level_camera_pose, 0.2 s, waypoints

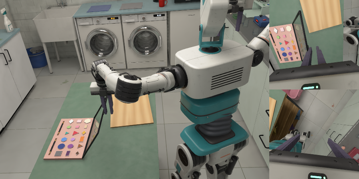R 505 571 1421, 0 100 0, 93 0 37, 128. L -196 780 999, 1 100 0, 100 -1 -5, 20. Base. Camera 963, -5 55 83, 100 8 0
R626643605500600500593500537128 L451695500501600500600499495020 B500500500

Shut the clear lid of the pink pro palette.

L445691500500600501600500495020
